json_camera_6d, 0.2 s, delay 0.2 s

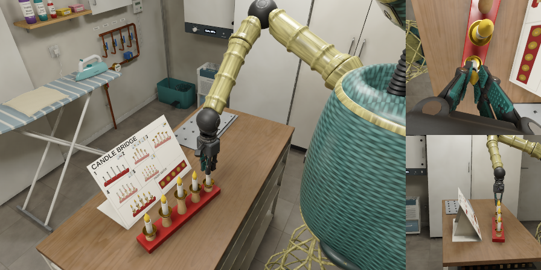R 22 131 1134, 1 80 60, -66 -44 61, 15. Base. Camera 947, -1 -80 -60
{"arm": {"position": [0.022, 0.131, 1.134], "rotation": [-0.747, 0.405, -0.527, -0.664, -0.438, 0.606], "gripper": 0.015}, "base": [0.000, 0.000, 0.000]}

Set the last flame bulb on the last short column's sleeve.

{"arm": {"position": [0.023, 0.141, 1.141], "rotation": [-0.823, 0.347, -0.450, -0.568, -0.483, 0.666], "gripper": 0.000}, "base": [0.000, 0.000, 0.000]}
